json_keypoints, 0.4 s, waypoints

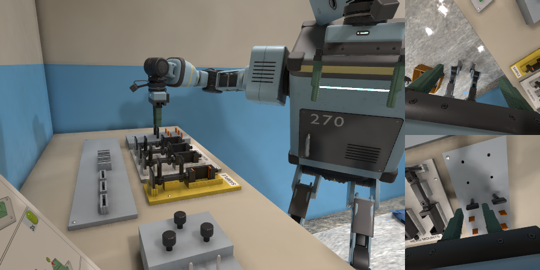R 207 -638 80, 0 -1 -100, -63 -77 0, 38. L 432 -4 250, 0 0 -100, 0 -100 0, 110. Base. Camera 969 -13 300, -84 -47 -27, -49 87 2
{"right": {"points": [206.7, -637.4, 199.7, 225.2, -615.7, 79.6, 188.6, -660.5, 79.8]}, "left": {"points": [432.1, -4.1, 369.7, 432.1, -69.1, 249.7, 432.1, 60.9, 249.7]}, "base": [0.0, 0.0, 0.000]}

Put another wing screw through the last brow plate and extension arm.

{"right": {"points": [206.8, -637.4, 178.6, 225.3, -615.6, 58.6, 188.6, -660.4, 58.7]}, "left": {"points": [432.2, -4.1, 369.6, 432.2, -69.0, 249.5, 432.2, 61.0, 249.6]}}
